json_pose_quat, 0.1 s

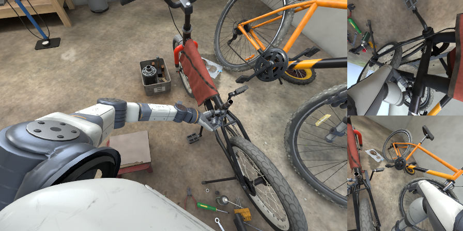R 453 -207 669, 0 0 -100, 100 0 0, 96, tips 15 -12 123, 21 106 124, 4 106 125, -13 107 122, -28 104 102. L 522 19 405, 76 -64 15, 19 43 88, 1, tips 17 -34 124, 16 -55 125, 6 -45 63, -10 -43 56, -22 -42 51. Camera 99 34 983, 45 26 -85, 51 -86 0
{"right": {"position": [0.453, -0.207, 0.669], "rotation": [0.000, -0.708, -0.707, 0.000], "gripper": 0.096, "thumb": [0.015, -0.012, 0.123], "index": [0.021, 0.106, 0.124], "middle": [0.004, 0.106, 0.125], "ring": [-0.013, 0.107, 0.122], "little": [-0.028, 0.104, 0.102]}, "left": {"position": [0.522, 0.019, 0.405], "rotation": [0.742, 0.511, 0.407, 0.149], "gripper": 0.001, "thumb": [0.017, -0.034, 0.124], "index": [0.016, -0.055, 0.125], "middle": [0.006, -0.045, 0.063], "ring": [-0.010, -0.043, 0.056], "little": [-0.022, -0.042, 0.051]}}

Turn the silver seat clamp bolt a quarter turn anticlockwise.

{"left": {"position": [0.522, 0.021, 0.403], "rotation": [0.735, 0.525, 0.393, 0.170], "gripper": 0.000, "thumb": [0.024, -0.053, 0.117], "index": [0.019, -0.039, 0.119], "middle": [0.006, -0.045, 0.062], "ring": [-0.011, -0.042, 0.056], "little": [-0.021, -0.041, 0.051]}}
